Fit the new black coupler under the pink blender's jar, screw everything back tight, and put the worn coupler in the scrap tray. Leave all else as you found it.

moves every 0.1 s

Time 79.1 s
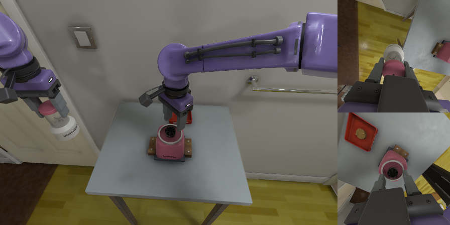C546 R505603336500600500565500424050e569521288 L418587331500600500600500500051e387527253

R559492506500479500500e553508491 L513499501500496500500
R564495507500476500500e555513490 L526498502500493500500
R566497507500475500500e555516488 L541496502500490500500
R567497507500475499500e553519486 L552495503500489500500
R566498506500475499500e550521485 L559495503500489500500
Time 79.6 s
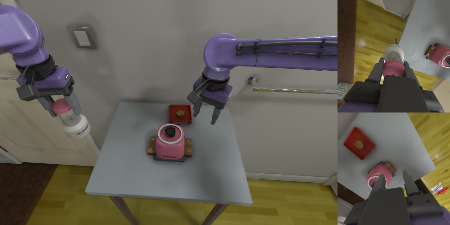C546 R531600339499600501586501450050e592526283 L430586332500600500600500510051e394523256

R566498506500475499500e547524483 L563496504500489500500
R564498507500475499500e543525483 L564495504500489500500
R561498506500475499500e538525483 L565495504500489500500
R553498505500476499500e530523486 L565495504500489499500
R542498504500477499500e523520489 L566495503501489499500
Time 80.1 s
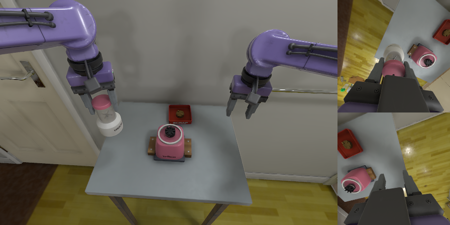C546 R557599341499600501599501484050e610537275 L456584333499600499597501526051e412516264

R526499503500484499500 L565495504501489499500
R512499502500491499500 L564495504501489500500
L562495504500489500500
L560496504500489500500e546504513
L556496503500489499500
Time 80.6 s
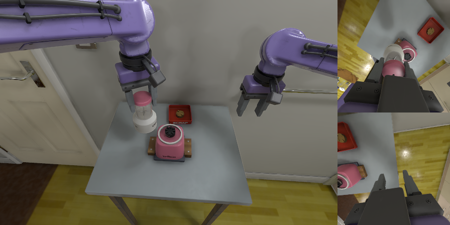C546 R564599342500600501600500499050e613540274 L484582335499600499591501541051e433514270

L550499503501489499500
L539507502501489499500
L529517502501490499500
L517523501500493500500
L508524501500496500500
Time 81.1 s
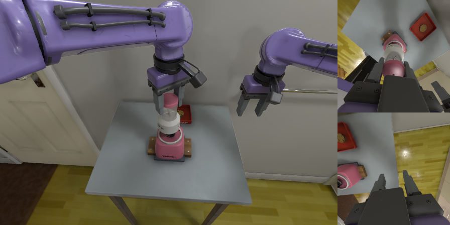C546 R564599342500600501600500498050e613540274 L500586335500600500584500554051e446517273

R500500500 L502521500
L499516500
L499510499
hold
hold
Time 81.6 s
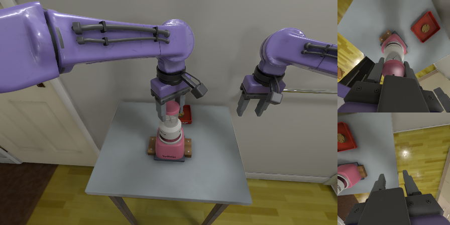C546 R564599342500600501600500498050e613540274 L501593335500600500583500556051e447518274

hold
hold
L500502500
L500504500
L500507500
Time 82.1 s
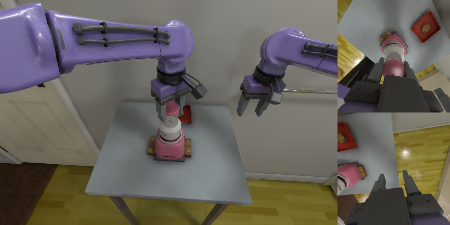C546 R564599342500600501600500498050e613540274 L501594335500600500583500556051e447519274

L500507500
L500507500
L499506500
L499506500
L500506500
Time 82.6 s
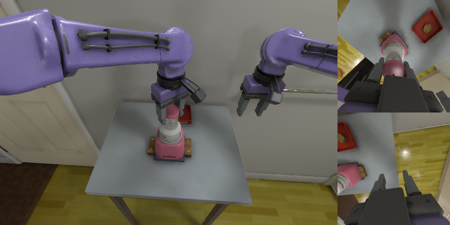C546 R564599342500600500600500498050e613540274 L500597335500600500583500556051e447519275

hold
L500502500
hold
hold
L500502500500522500500e489506508
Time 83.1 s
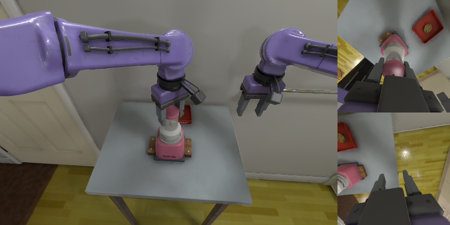C546 R564599342500600501600500498050e613540274 L501597336500600500583500556051e447519275

L500502500500545500500
L500502500500563500500
L500502500499568500500
L500502500499569500500e477518520
L500502500499569500500
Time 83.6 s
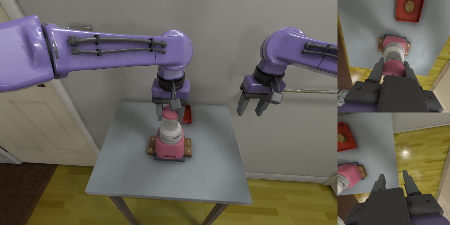C546 R564599342500600501600500498050e613540274 L501597336500600500598500480051e439524281

L500502500499569500500
L500502500499568500500e481523518
L500502500499560500500
L500502500499551500500
L500502500499539500500
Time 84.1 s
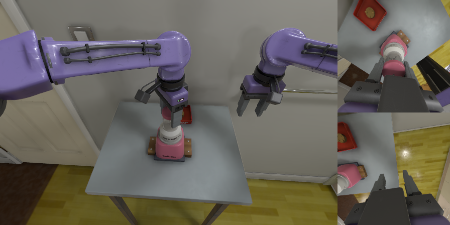C546 R564599342500600501600500498050e613540274 L501598335500600500544500410051e432532288

L500502500499530500500
L500501500499519500500
hold
hold
hold
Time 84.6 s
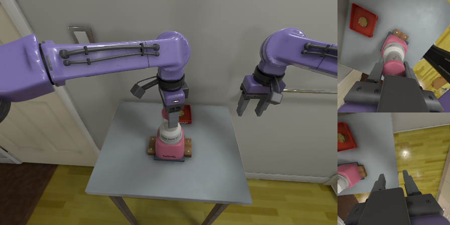C546 R564599342500600501600500498050e613540274 L500598336500600500524500403051e431534289

L499502500499507500524
hold
hold
L500499500
L500497500500501500518
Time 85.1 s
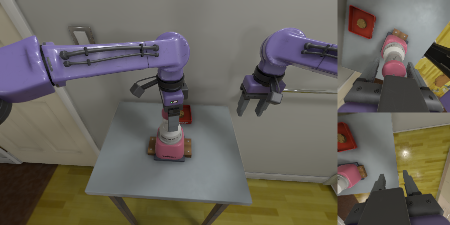C546 R564599342500600500600500498050e613540274 L500599335500600499518499402075e431535289

L500489500
L500479500e501495497
L500467500e502491494
L498460500e503489492
L492461499e498487490
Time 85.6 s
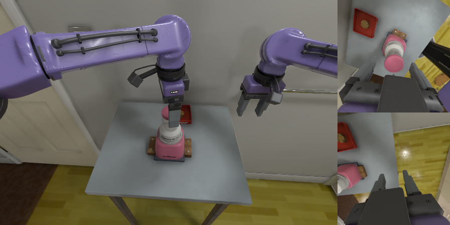C546 R564599342500600500600500498050e613540274 L500589336500600500518500402093e431532288

L483468498e489489490
L470480497e476492490
L461490496e468495490
L460497496e466498490
L466499497e471500491
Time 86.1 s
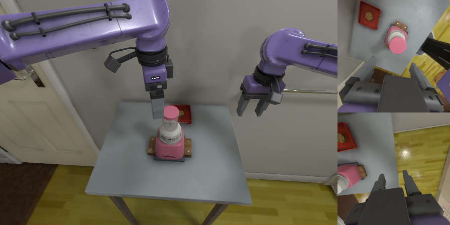C546 R564599342500600500600500498050e613540274 L488580335500600500518500402093e422529283

L479500498
L490500499
hold
hold
hold
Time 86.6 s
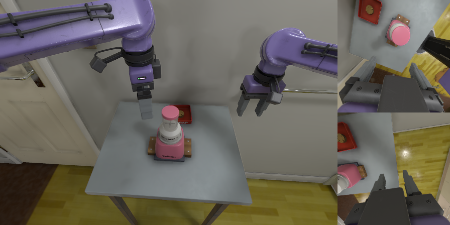C546 R564599342500600500600500498050e613540274 L483580334500600500518500402093e417529282

hold
hold
hold
hold
hold
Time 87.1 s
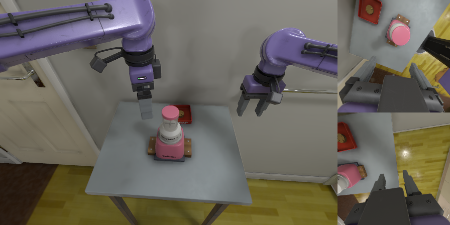C546 R564599342500600500600500498050e613540274 L483580334500600499518499402093e417529282

hold
hold
hold
hold
hold
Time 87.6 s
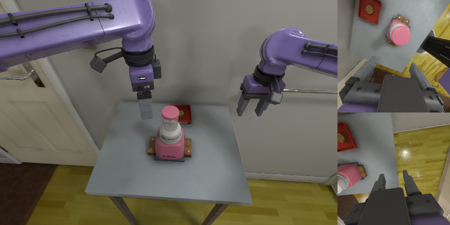C546 R564599342500600500600500498050e613540274 L483580334500600499518499402093e417529282

hold
hold
hold
hold
hold
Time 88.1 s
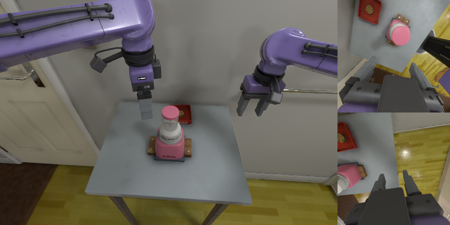C546 R564599342500600500600500498050e613540274 L483580334500600499518499402093e417529282

done
